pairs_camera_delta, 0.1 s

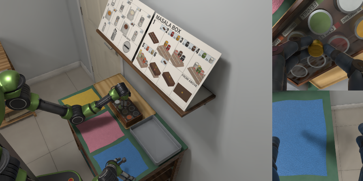R -60 446 1246, 48 34 81, 55 61 -58, 126, tips 0 -75 146, 12 74 147, -12 74 147. L -79 107 1632, -1 72 69, 21 -68 70, 15, tips 0 16 144, 12 -16 146, -12 -17 146. Base. Camera 1343, 0 -69 -72

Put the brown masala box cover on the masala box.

R: position x=+0 y=+0 z=+0 | L: position x=+0 y=+3 z=+2 grip=-15 thumb thumb_x=+0 thumb_y=-21 thumb_z=-10 index index_x=+0 index_y=+20 index_z=-9 middle middle_x=+0 middle_y=+21 middle_z=-10
